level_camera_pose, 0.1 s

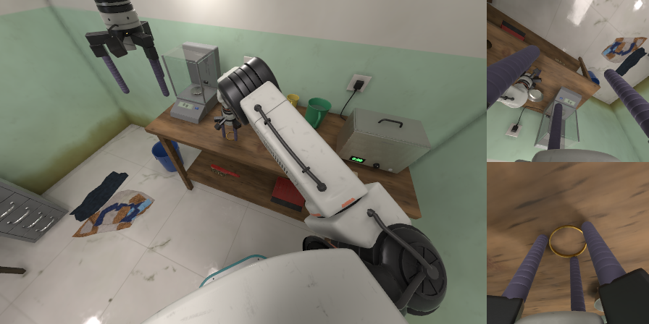R -65 621 663, 0 100 1, -99 0 -14, 65. L -261 231 452, 0 100 0, -92 0 -39, 116. Camera 633, 0 79 61, 100 0 0
R484655416500600501401500486065 L435558363500600500408500461116

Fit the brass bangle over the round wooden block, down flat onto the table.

R480656407500600500401500486065
